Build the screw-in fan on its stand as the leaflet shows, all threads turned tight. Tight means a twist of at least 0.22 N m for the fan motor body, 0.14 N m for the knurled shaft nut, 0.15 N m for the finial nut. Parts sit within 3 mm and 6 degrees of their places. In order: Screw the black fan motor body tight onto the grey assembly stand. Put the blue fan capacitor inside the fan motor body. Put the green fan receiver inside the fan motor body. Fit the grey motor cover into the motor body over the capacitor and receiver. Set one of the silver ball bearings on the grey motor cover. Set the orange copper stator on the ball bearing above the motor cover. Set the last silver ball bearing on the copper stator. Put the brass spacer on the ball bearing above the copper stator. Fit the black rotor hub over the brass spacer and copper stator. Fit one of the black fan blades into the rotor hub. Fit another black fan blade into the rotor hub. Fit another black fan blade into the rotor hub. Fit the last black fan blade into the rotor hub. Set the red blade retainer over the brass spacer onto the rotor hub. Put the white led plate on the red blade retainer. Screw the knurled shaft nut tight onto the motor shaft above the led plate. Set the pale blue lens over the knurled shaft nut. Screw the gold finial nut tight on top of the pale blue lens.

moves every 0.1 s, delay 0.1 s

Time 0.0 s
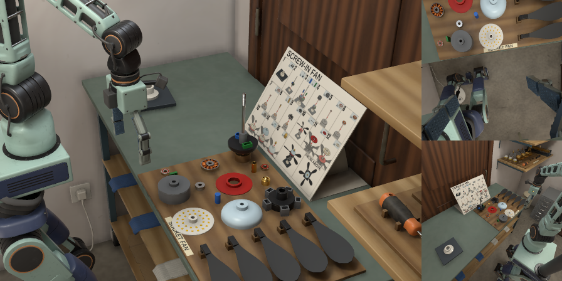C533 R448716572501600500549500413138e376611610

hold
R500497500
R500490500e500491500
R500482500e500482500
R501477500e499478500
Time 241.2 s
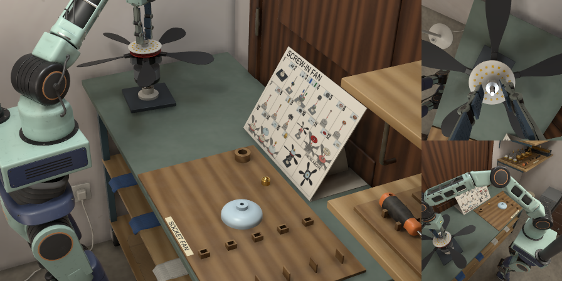C533 R440722751499600501538499592039e433633664

R500500500500446500500
R500501500500446500500
R500501500500445500500
R500500500500444500500e512509498
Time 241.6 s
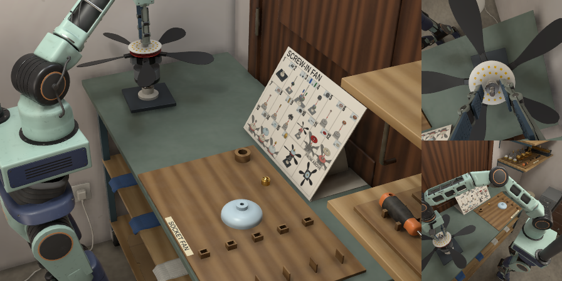C533 R440722751499600501458499591039e437636663

R500500500500445500500
R500500500500449500500
R500500500500466500500
R500500500
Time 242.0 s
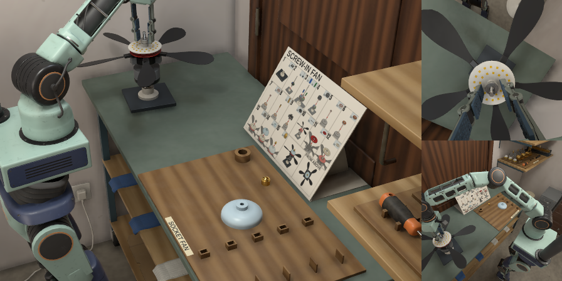C533 R440722751499600501406499534039e441640663

hold
hold
R500500500500500500461
hold
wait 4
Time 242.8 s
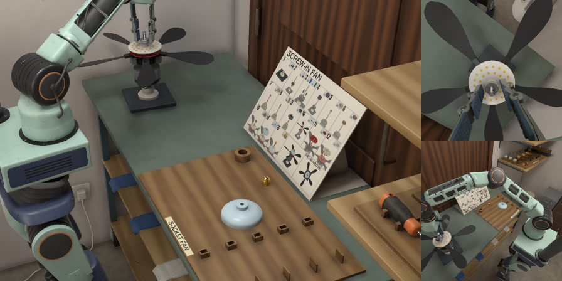C533 R440722751499600501404499530039e442640663

hold
hold
hold
hold
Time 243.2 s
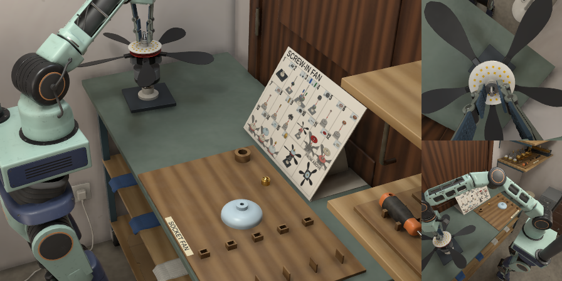C533 R440722751499600501405499530025e442640663

R500500500500511500500
R499500500500533500500
R499501500500549500500
R499501500500554500500e492493501
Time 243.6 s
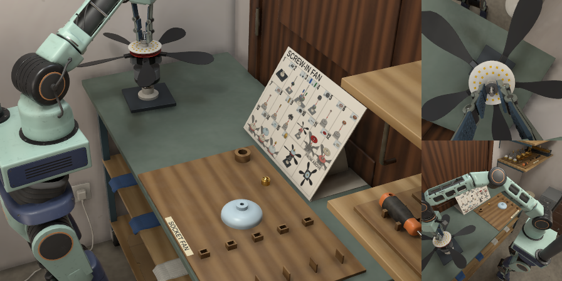C533 R440722751499600501414499551025e441639663

R499501500500554500500
R500501500500555500500
R500500500500555500500
R500500500500555500500
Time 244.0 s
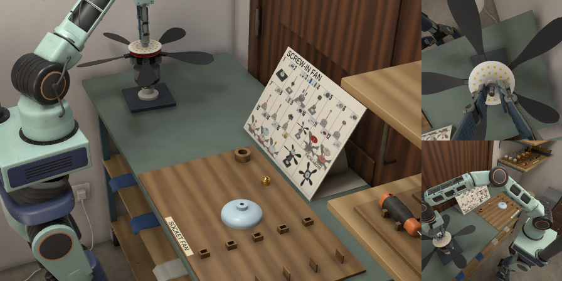C533 R439722751499600501479499598025e437636664

R500500500500554500500
R500500499500555500500
R500501499500556500500e491496502
R500501499500555500500
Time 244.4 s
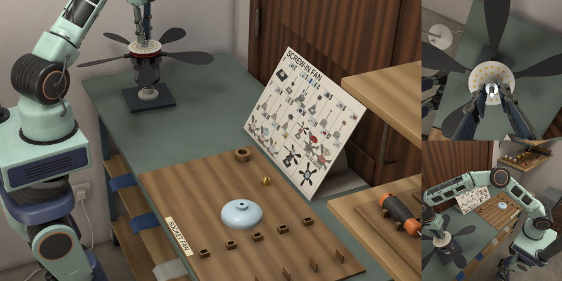C533 R439722751499600501558499581025e431633664

R500501499500555500500
R500501499500555500500
R500501499499555500500
R500501499499555500500
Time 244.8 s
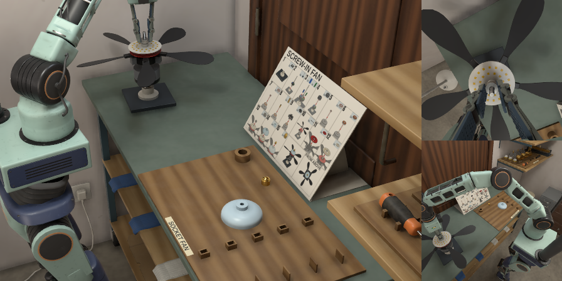C533 R440722751499600501599500511025e427631666

R499501499500555500500
R499501499500555500500
R499501499500555500500
R499501499500556500500
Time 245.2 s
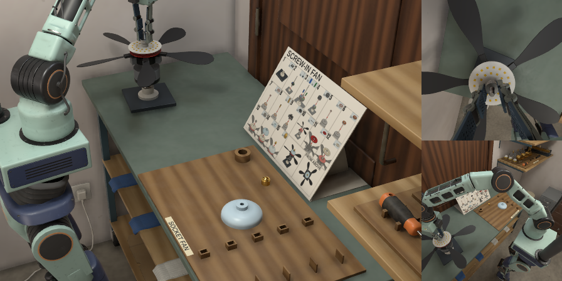C533 R440722751500600501575501434025e422629667

R499501499500555500500
R499501499500554500500
R499501499500554500500e492498502
R499501499500554500500
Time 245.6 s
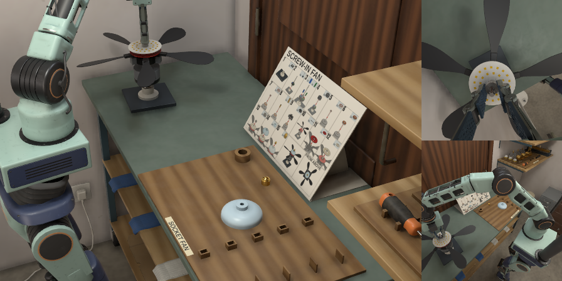C533 R440722751500600501501501400025e416628669

R499501499500555500500
R498501499500554500500
R498501499500554500500
R498501499500555500500
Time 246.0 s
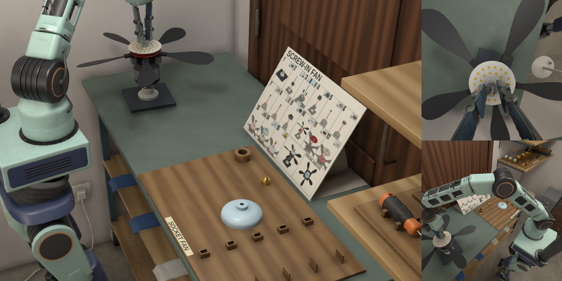C533 R440723751500600501427501432025e412628670

R498501499500555500500
R499501499500554500500
R499501499500544500500
R499501500500523500500
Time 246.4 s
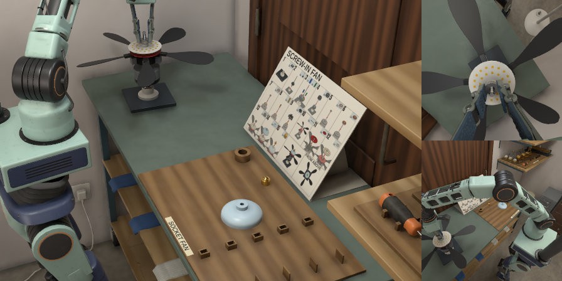C533 R440723751500600501400500509025e407628672

hold
hold
R499501499500500500514
hold
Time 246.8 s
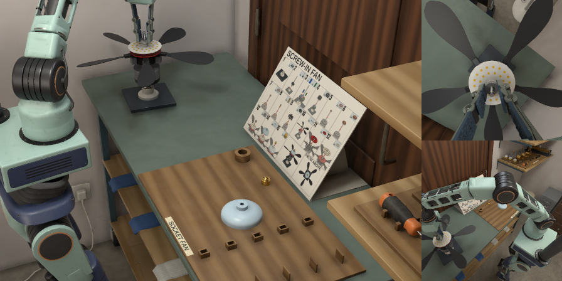C533 R440723751500600501404500529025e406629672

hold
R500499501
R500499501500497500500
R500500501500478500500
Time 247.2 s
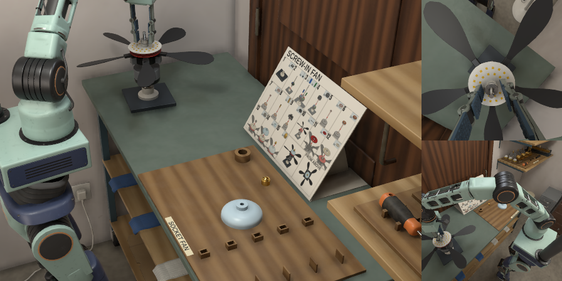C533 R439723750500600501404500529039e405628672

R501500500500457500500
R502500500500446500500
R501500500500444500500
R500500500500445500500
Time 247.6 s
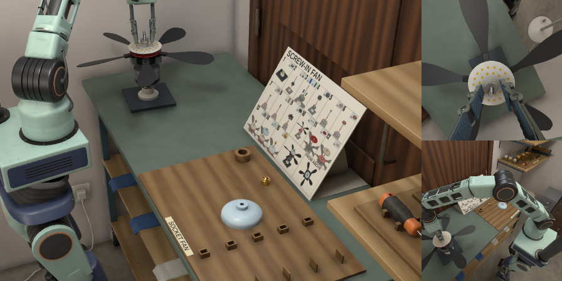C533 R439723751500600500403500474039e409628671

R500500500500445500500
R500500500500444500500
R500500500500443500500
R500500500500444500500
